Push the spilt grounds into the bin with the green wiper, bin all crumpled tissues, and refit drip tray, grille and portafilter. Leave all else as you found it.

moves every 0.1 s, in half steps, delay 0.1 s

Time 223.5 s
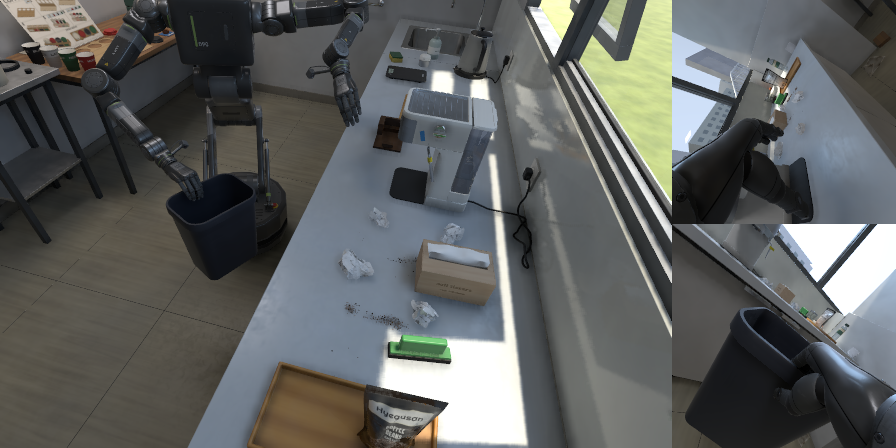C543 R391721508538588473572453449000t515537624i521554625m504552625r488551621l473561608e299654573 L522649532542588475510523597096t515512623i521394624m504394625r487393622l472396602e526593641

Ri499485493 B554499489
B558499487
B560499487
B562499487
B563499487
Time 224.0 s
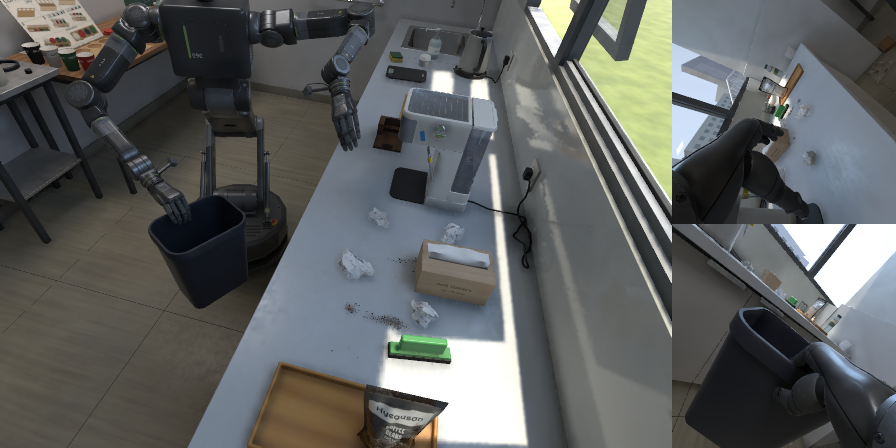C543 R388721476537589471570454445000t515537624i520554625m504552625r488551621l473561608e299654546 L520650494540588473515522596096t515512623i521394624m504394625r487393622l472396602e529593603

B563499486
B560500487
B557500488
B552499489
B546499490
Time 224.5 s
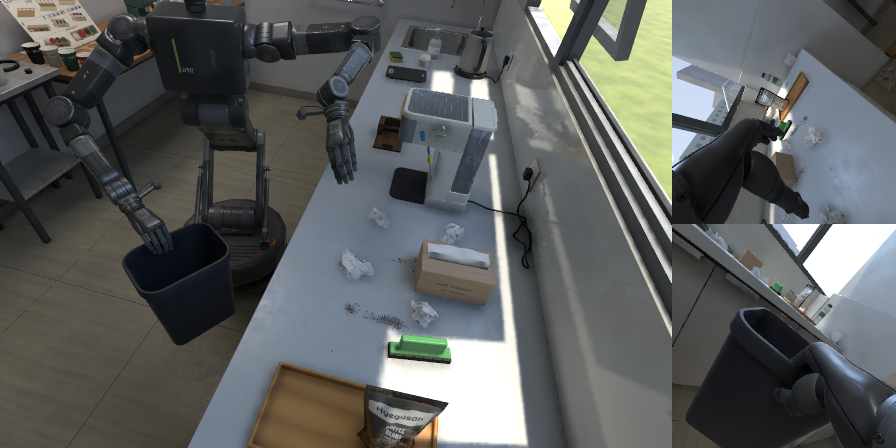C543 R383721443535589470567454442000t515537624i520554625m504552625r488551621l473561608e298654518 L516650455539588472519522596096t515512623i521394624m504394625r487393622l472396602e530593564

B540500491
B533500493
B524500495
B516500497
B507500498
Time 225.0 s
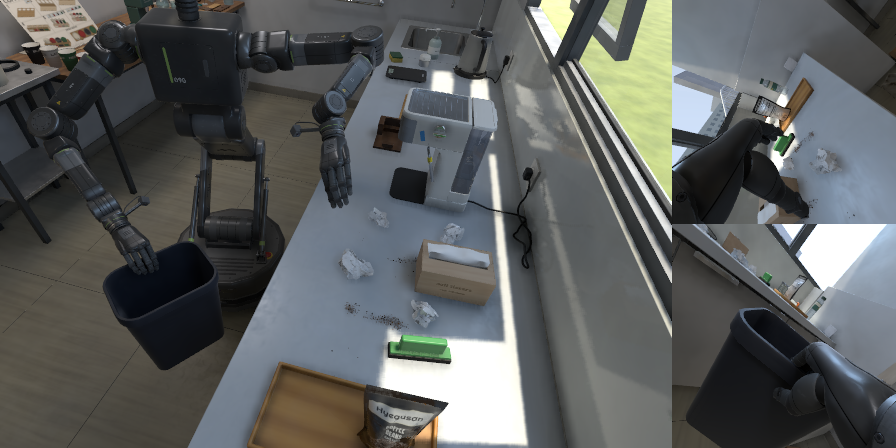C543 R380721428534589469566454440000t515537624i520554625m504552625r488551621l473561608e297654506 L513650436538588471521522595096t515512623i521394624m504394625r487393622l472396602e531594546

B504500499
B509501498
Ri500486494r501496498 B519503496
B529504494
B537505492
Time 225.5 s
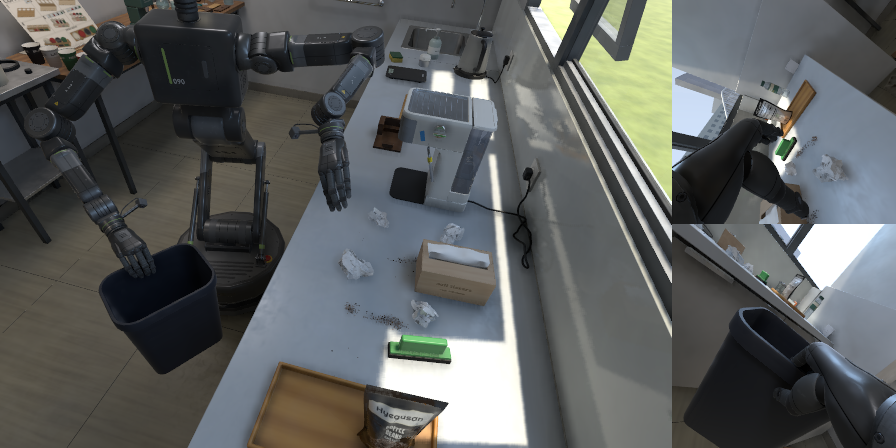C543 R379720421534588468565453440000t515537624i521554625m504552625r488552621l473561608e297654497 L513649428538587470523523595096t515512623i521394624m504394625r487393622l472396602e531593534

B544506490
B550507489
B554508488
B558508488
B560508487
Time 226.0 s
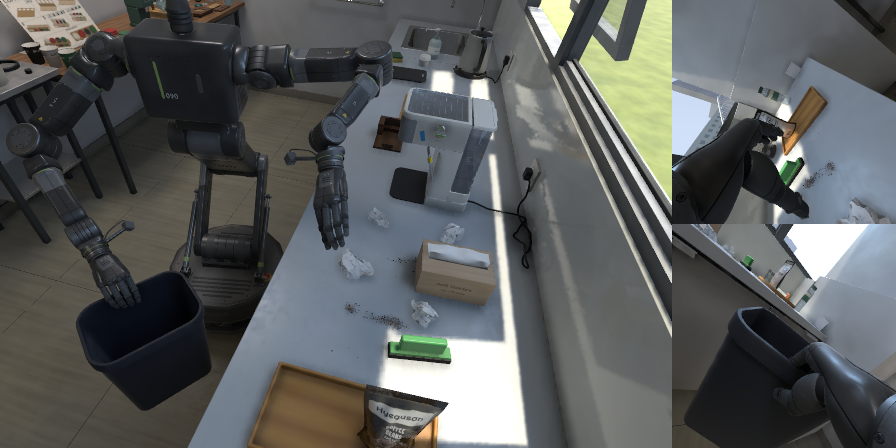C543 R377721393533588467562453437000t515537624i521554625m504552625r488552621l473561608e298654474 L511649394537588468527523594096t515512623i521394624m504394625r487393622l472396602e534593501

B562508486
B563508486
B563508487
B559508487
B556508487
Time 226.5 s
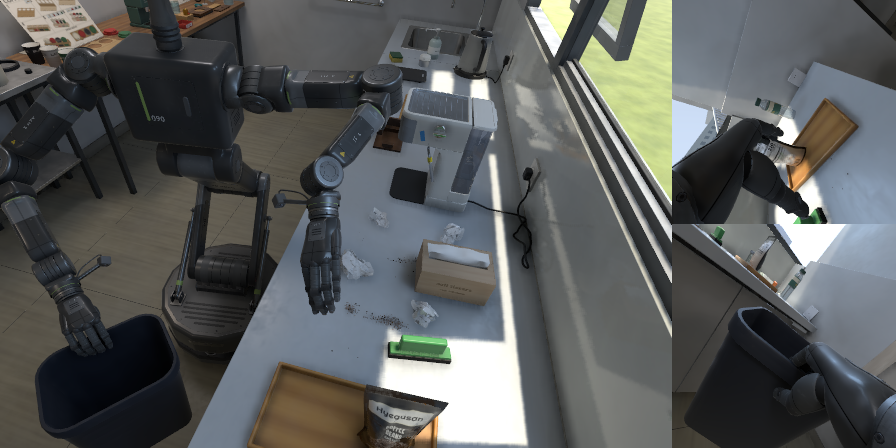C543 R373721360531589465559454434000t515537624i521554625m504552625r488552621l473561608e298654445 L506650354535588467532522592096t515512623i521394624m504394625r487393622l472396602e534593459

L498494508 B552508488
B545506491
B539505492
B533504493
B524504494
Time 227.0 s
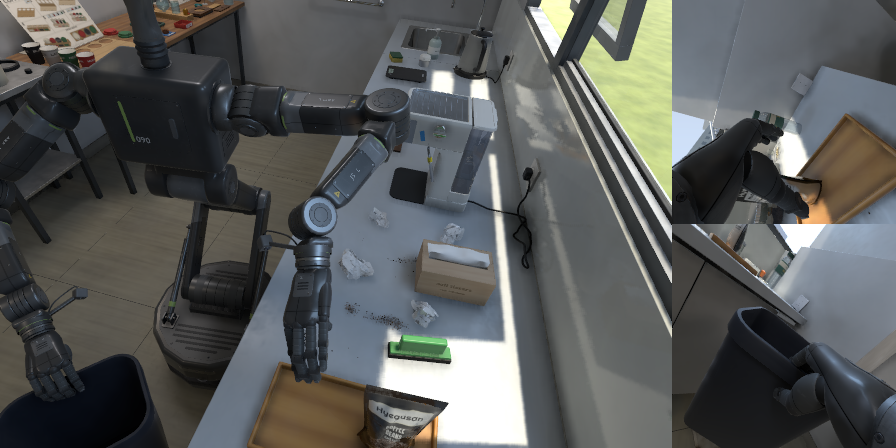C543 R368721337530589464556454432000t515537624i521554625m504552625r488552621l473561608e297654425 L501650326534588465535522591096t515512623i521394624m504394625r487393622l472396602e534593431

B516503496
hold
hold
hold
hold
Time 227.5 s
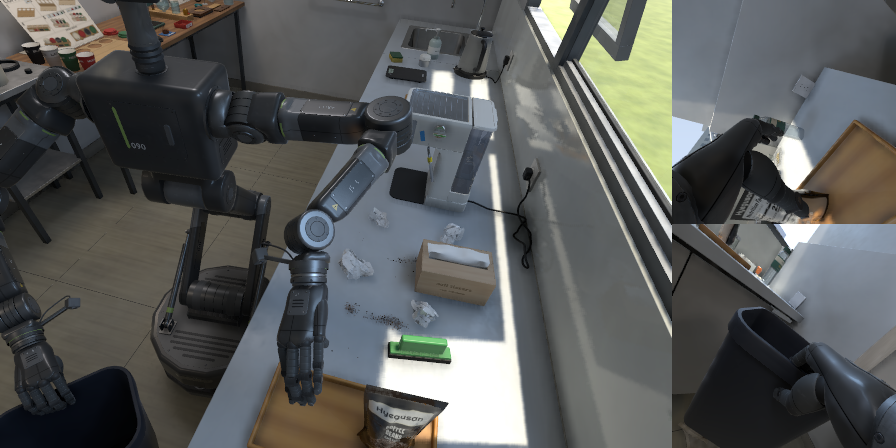C543 R368721334529588464556453431000t515537624i521554625m504552625r488552621l473561608e297654422 L501649322533588465535523591096t515512623i521394624m504394625r487393622l472396602e534594426

hold
hold
hold
hold
hold
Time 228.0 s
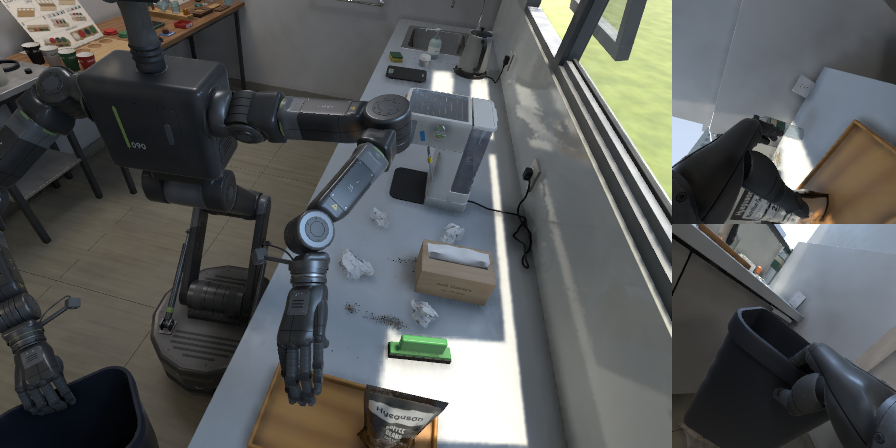C543 R368721333529589464556454431000t515537624i521554625m504552625r488552621l473561608e297654421 L501650321533588465536522591096t515512623i521394624m504394625r487393622l472396602e534593425

L511502513501498503500t500496501i500504501m500504500r500505500l500503502
R499496502 L526508522502496508500t500490501i500510501m500510500r500510500l500507504
R499496502 L548518537504492514500t500489501i500512501m500512500r500512500l500509505
L562526549503488518500t500488500i500512500m500512500r500512500l501509504e517652574
L568534558506488522500t500488500i500511500m500512500r500512500l501510504
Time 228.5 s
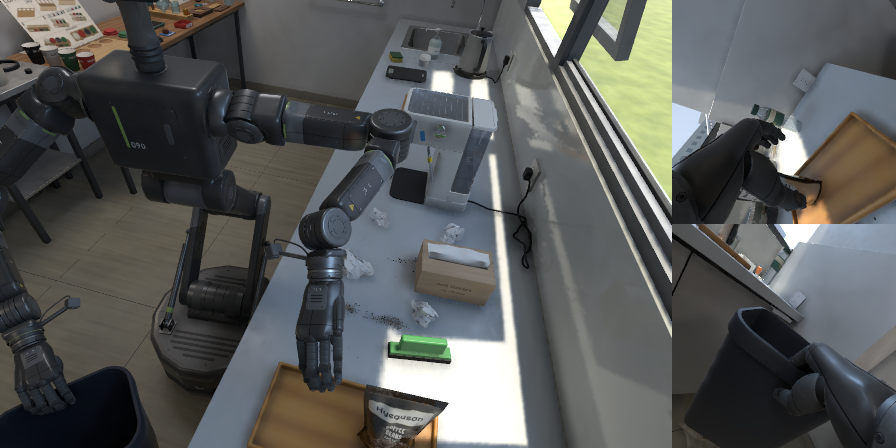C543 R368721333529589464556454431000t515537624i521554625m504552625r488552621l473561608e297654421 L508653327528591468529523593082t515502624i521406626m504404625r488404622l472403606e537604433

L577534563508488523500t500488500i500511500m500512500r500512500l500509502
L581532563508488523500t500497500i500501500m500501500r500506500l500506501
L582530559507490520500t500489500i500505500m500502500r500505500l500506500
L588524551508496523500t500499500i500502500m500502500r500502500l500501500
L596516542509502524500t500496500i500504500m500505500r500503500l500503500
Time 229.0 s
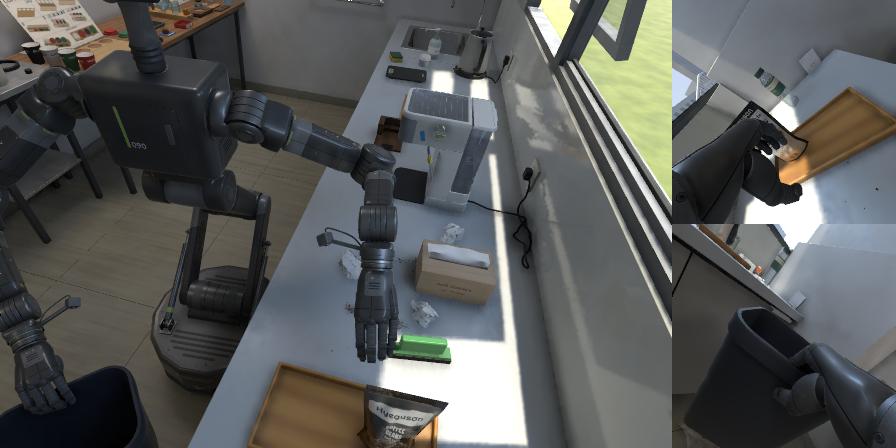C543 R368721333529588464556453431000t515537624i521554625m504552625r488552621l473561608e297654421 L532663344508597477515522596056t515487625i521417626m504415625r488417622l473416609e533639454

L602510531509506524500i500503500m500505500
L602506524509510524500t500488499i500506500m500502500
L600504523508512523500t500499500i500501500m500502500
L589502521507510520500
L566500517505506515500
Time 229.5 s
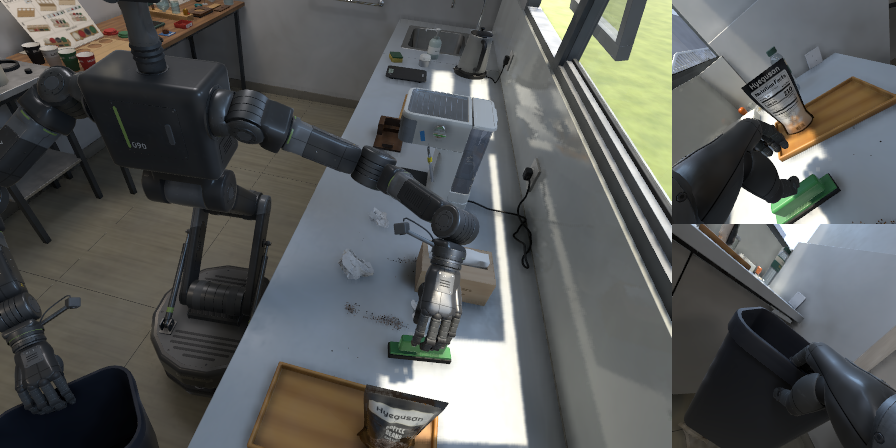C543 R368721333529589464556453431000t515537624i521554625m504552625r488552621l473561608e297654421 L558666352483597485518518597049t515484624i521420626m504419625r488419622l473417609e534635447

L544498512504504509500t500503500
L521498508
hold
hold
L499498502
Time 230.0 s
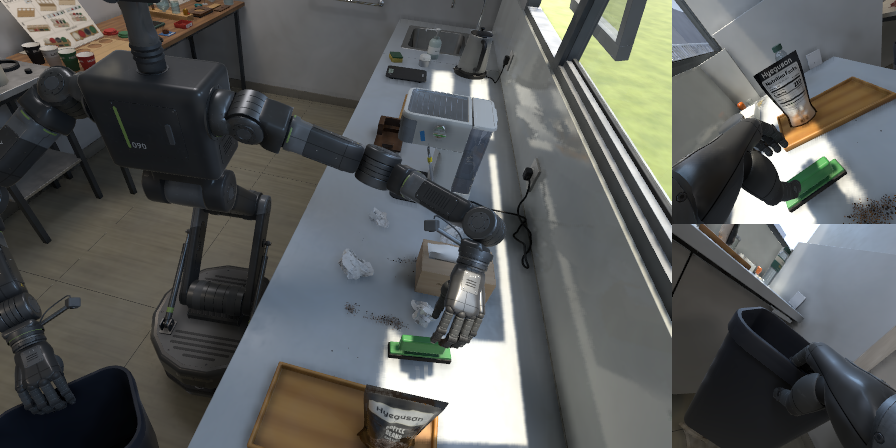C543 R368721333529589464556453431000t515537624i521554625m504552625r488552621l473561608e297654421 L564666353479597487519517597052t515487624i521420626m504419625r488419622l473417609e535631443

hold
hold
L495498504500496500500
L493498508502492501500
L491498511502490504500
L493498512502488504500e498508520
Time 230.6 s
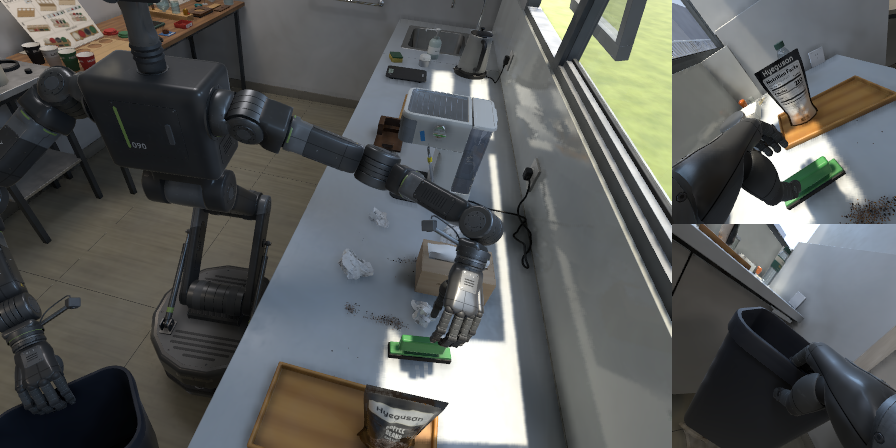C543 R368721333529589464556453431000t515537624i521554625m504552625r488552621l473561608e297654421 L563666354479597487515516598052t515487624i521420626m504419625r488419622l473417609e535633445

L493498512501488503500e499506522
L492498509502492501500e498504520
L495498504500496500500e499506506
hold
L499496502
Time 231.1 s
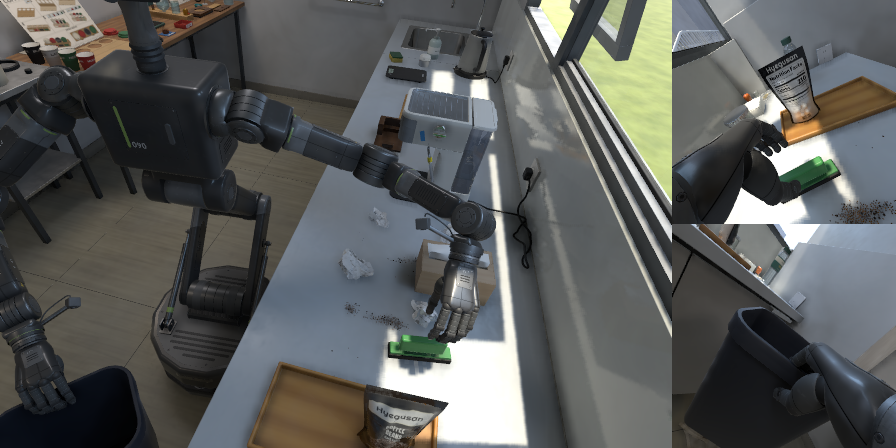C543 R368721333529589464556453431000t515537624i521554625m504552625r488552621l473561608e297654421 L562666356478597486508516598052t515487624i521420626m504419625r488419622l473417609e535635449

hold
L496498502t500497500i500503500m500503500r500503500l500503500
L496506500t500495500i500505500m500505500r500505500l500505500
L496518500i500505500m500505500r500505500l500505500
L493536496t500496500i500505500m500505500r500505500l500505500
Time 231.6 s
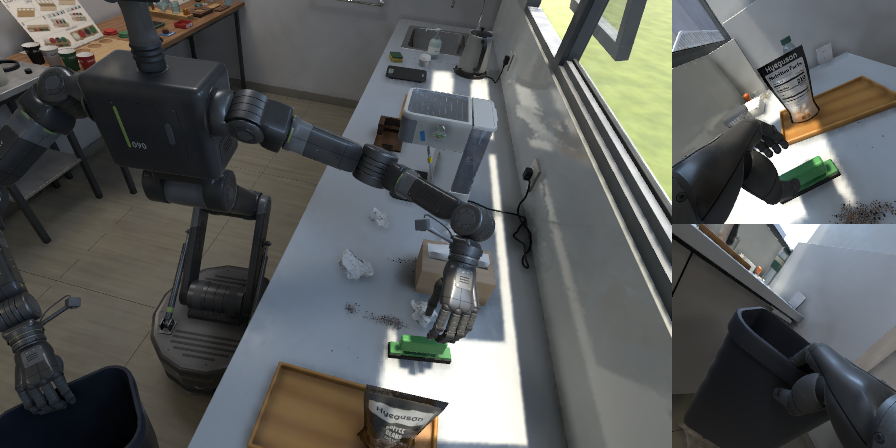C543 R368721333529589464556453431000t515537624i521554625m504552625r488552621l473561608e297654421 L562668356478597486508516598044t515483624i521424626m504424625r488423622l473422609e534636449

L490550494500498500500t500496500i500506500m500505500r500505500l500505500
L490552494t500496500i500506500m500505500r500505500l500505500
L491546495500500500500t500496500i500506500m500505500r500505500l500505500
Rt503536481m501490494r500496498 L494538499t500496500i500506500m500505500r500505500l500505500
L496526500t500496500i500506500m500505500r500505500l500505500
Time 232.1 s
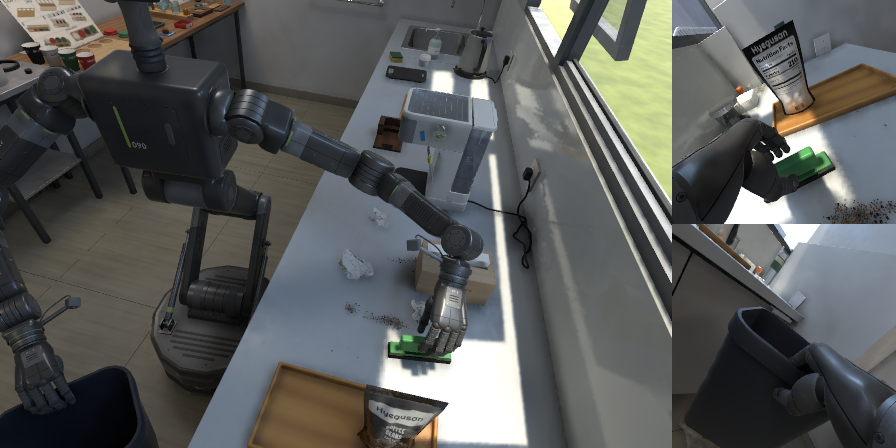C543 R368721333529589464556453431000t515537624i521554625m505552625r488552621l473561608e297654421 L560682354478597487507515599031t515478624i521432626m504431625r488430622l472429609e532641448

L497514501t500496500i500506500m500505500r500505500l500505500
Rm499492495 L497508501t500495500i500506500m500505500r500505500l500505500
Lt500495500i500506500m500505500r500505500l500505500
Lt500495500i500506500m500505500r500505500l500505500
Lt500495500i500501500m500505500r500505500l500505500
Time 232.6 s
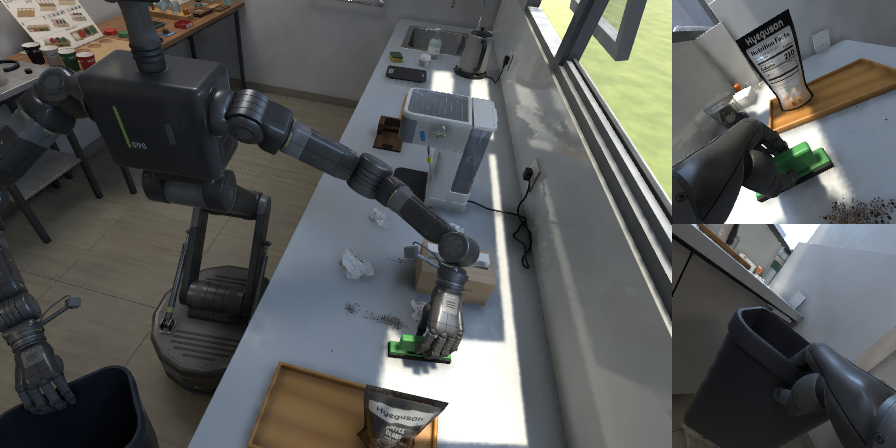C543 R368721333529589464556453431000t515537624i522554625m504552625r487552621l473561608e297654421 L560685354478597487507515599017t515471625i521440626m504439625r488438622l472437609e532642447

Ri498485494m500490495r501495498 Lt499500500i500500499m500505500r500505500l500505500
Lt500498500i500502499m500501500r500506500l500505500
Lt501488496i500510497m500502498r500502499l500506500
Ri500487495m502490494 Lt502476492i499514496m500504497r500503499
Lt503469488i499517494m500507497r500504499l501501500
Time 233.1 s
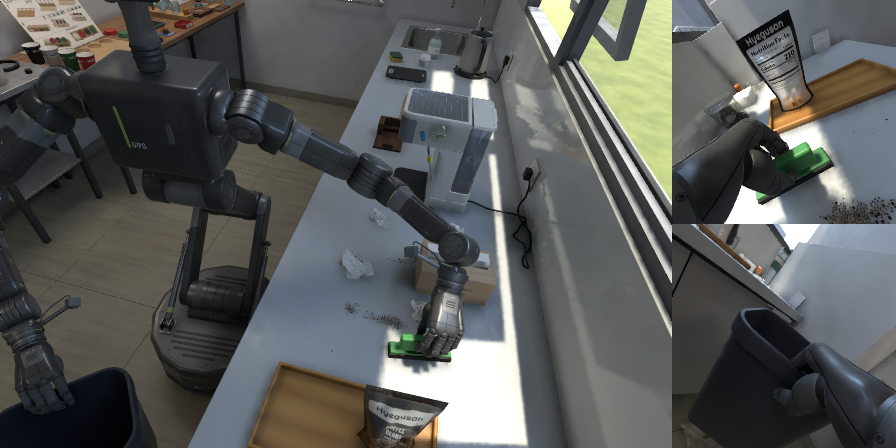C543 R368721333529589464556453431000t515538624i519554625m503551625r488550620l473561608e297654421 L560685354478597487508515599014t516470624i521442626m504442625r487442622l472443610e532642447

Lr500503499l501502500
Ri500485494m500492496 Li499517493r501503499
L499492502i498518493r501504498l501502499
L499486502t502471488l501503499
Ri498484493m499492495 L497474501r500503499l501502499e507486504
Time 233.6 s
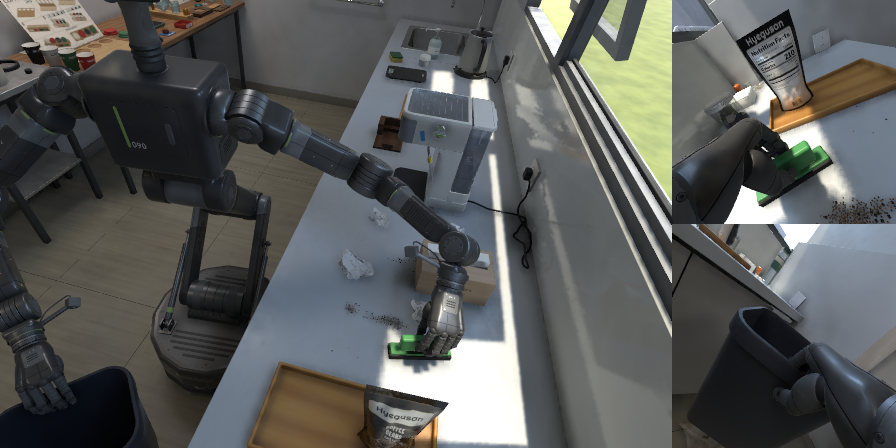C543 R368721333529589464556453431000t516537624i523554625m506552625r488551621l473561608e297654421 L560684354478597487507515599012t517469624i519441626m504442625r488444621l473445609e532641448

L497460501r500502499l500499500
L497442501t501472489i501520492l500499500
Ri495483492m500491495 L499428502t500473489r500501500l500501500
L499422502
Ri496485493r501493496 L499424502
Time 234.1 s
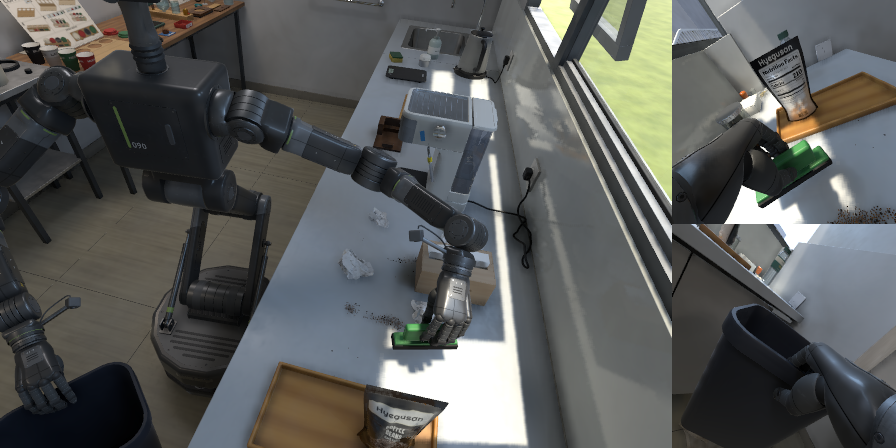C543 R368721333529589464556454431000t514537624i517553625m505552625r487552621l473561608e297654421 L560669354478597486507515599012t517469624i522441626m504442625r487444622l472445609e534636449

Ri503490496m500490494r501494497 L497440501
L497460501i498519492r501503499
Ri502487495r501498499 L499478502
Ri499484493
hold
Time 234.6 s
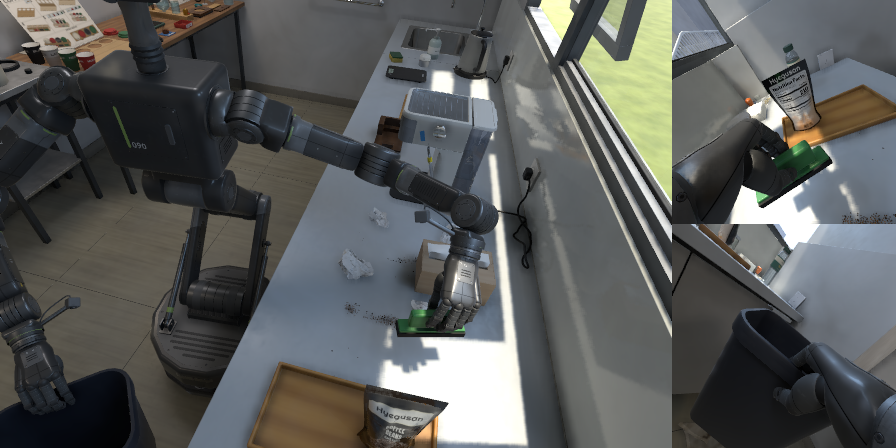C543 R368721333529589464556454431000t515538624i520554625m503552624r488551620l473561608e297654421 L560660354478597487507515599012t517469624i521441626m504442625r488444622l472445609e535633448

hold
Ri502487495m502490494 L496496502
L495496504
L492496514
Rt502535481i501485494m501491495r500499499 L486494529500502500500t499472489m501505498r500502499l501502499e495514525
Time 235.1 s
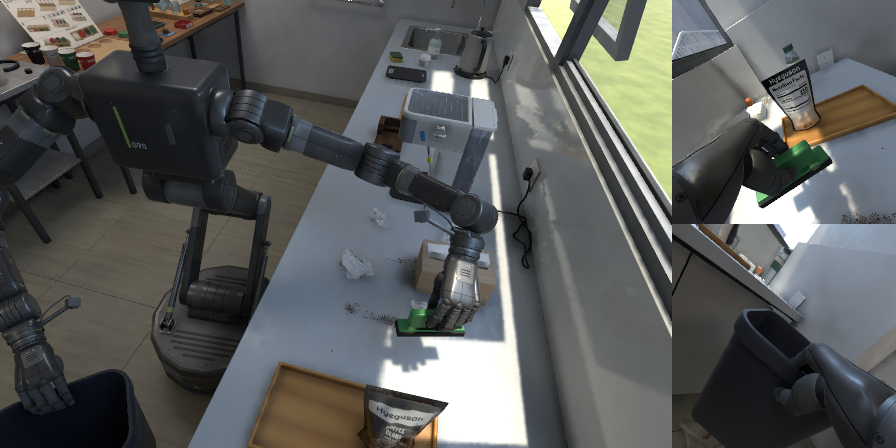C543 R368721333529589464556453431000t516538624i520554625m504552624r489551620l473561608e297654421 L559660355478597487507515599012t517469624i521441626m504442625r488444622l472445609e535634449

L474492552500504500500e488528544
L466492571500504500500e482538559
L461490584498504499500
Ri498485493 L457490591498506499500
L460492593500506500500
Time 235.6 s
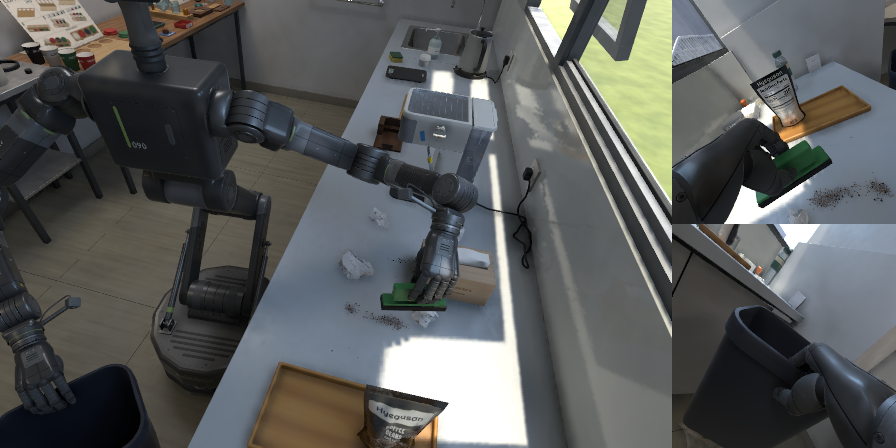C543 R368721333529589464556453431000t515538624i522554625m505552625r488553621l473561608e297654421 L551658374478597486511516598012t517469624i521441626m505442625r488444621l473445609e529644465

L467496594502506501500
L476500594
L482504596501504503500e464520562
L486504591499506502500
L489504584500506500500
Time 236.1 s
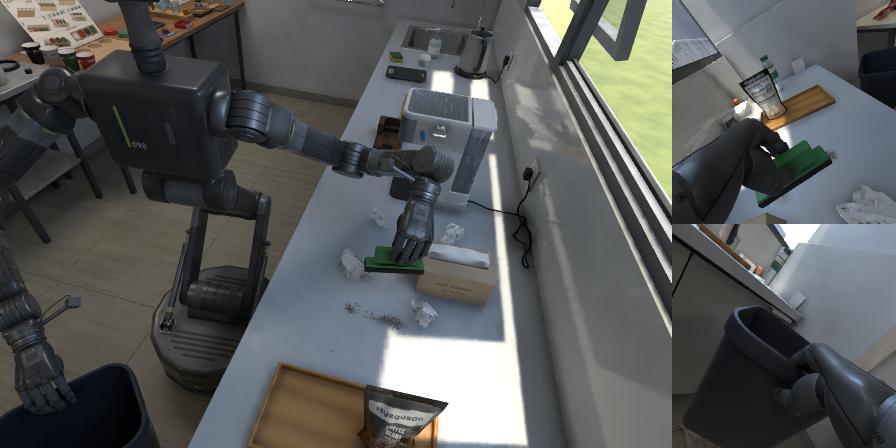C543 R368721333529588464556453431000t515538624i523553625m505552625r488553621l473561608e297654421 L545659399477597487515517597012t516469624i521441626m505442625r488444621l473445609e519652482

L493504561t498472489i499520492l501501500
L494502538
L496500519
Li496517492m500504498
hold
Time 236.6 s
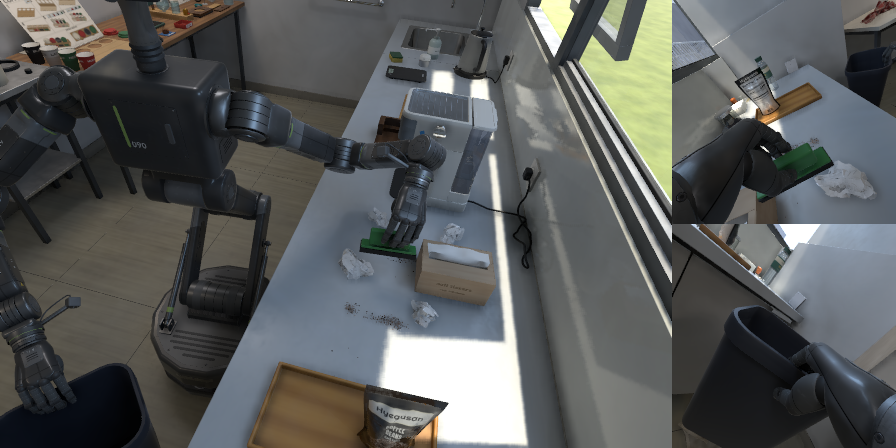C543 R368721333529588464556453431000t515538624i523553625m505553625r488553621l473561608e297654421 L544660409477597488516516597012t516471625i524444626m505443625r488443622l473444610e515653487

hold
hold
hold
L498498496
Lt500470488m500503499
hold
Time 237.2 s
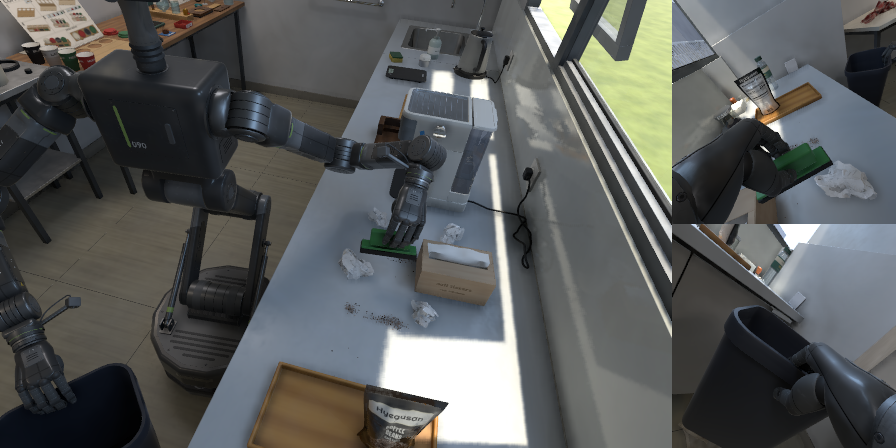C543 R368721333529588464556453431000t515538624i523553625m505553625r488553621l473561608e297654421 L544660409477597488516516597012t515470625i522443625m505443625r488444622l473444610e515653487

hold
L504504514503502499500
L510510531507506500500
L518518549511508497500
L521524563514510496500
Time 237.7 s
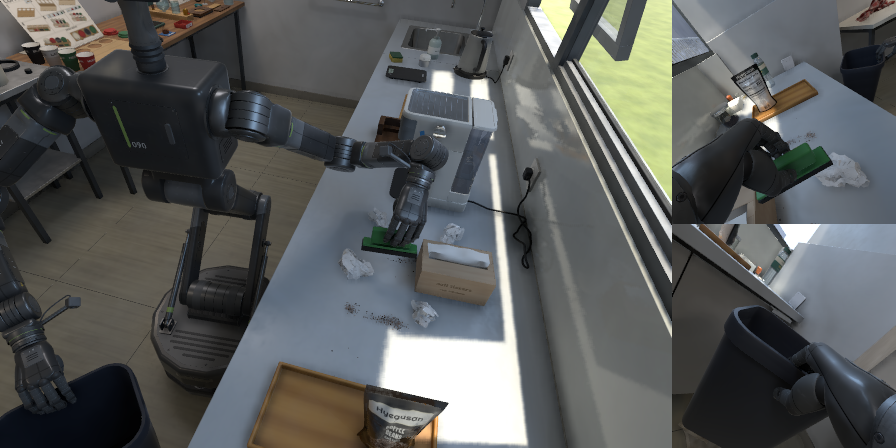C543 R368721333529588464556453431000t515538624i523553625m505552625r488553621l473561608e297654421 L546663415478597493520512597012t515470625i522443625m504443625r488443622l473444610e515652489

Rt503536481i497484493 L525528570515510497500
L526528568514510496500
L522532559511510497500
L516536548511508497500
L511540541508508498500
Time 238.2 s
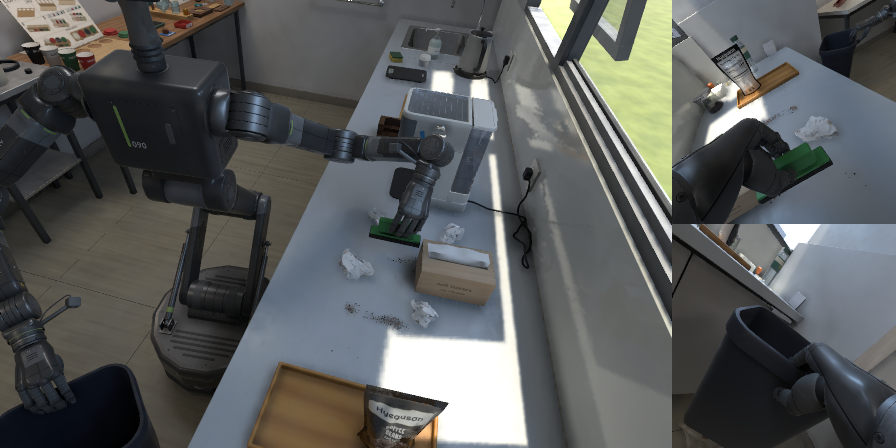C543 R368721333529588464556453431000t515538624i522554625m505552625r488553621l473561608e297654421 L552671431479598505528501596012t515470625i522443625m504443625r488443622l473444610e514649493

L509540533505508499500
L507534520
L504526509503502499500t501470488m500502499l502503499
L501520503
L499518497
